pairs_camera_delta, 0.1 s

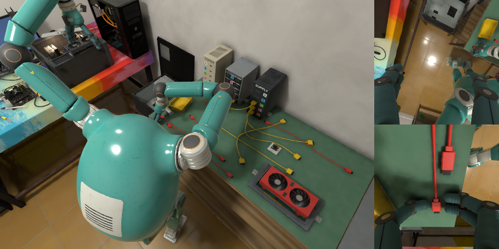R -136 -35 1208, -5 55 84, -66 61 -44, 26, tips 0 -22 129, 12 21 129, -12 21 130. L -452 -361 944, 4 61 79, 91 29 -28, 126, tips 0 75 145, 12 -74 147, -12 -74 147. Base. Camera 1722, -4 -62 -79

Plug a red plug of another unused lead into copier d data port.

R: position x=+1 y=+1 z=+3 rotation rx=+0.1 ry=+0.1 rz=+0.0 grip=-9 thumb thumb_x=+0 thumb_y=+7 thumb_z=+0 index index_x=+0 index_y=-7 index_z=+2 middle middle_x=+0 middle_y=-8 middle_z=+0 | L: position x=+0 y=+0 z=+1 rotation rx=-0.1 ry=+0.0 rz=+0.0 | base forward=+0 left=+0 turn_left=+0.0
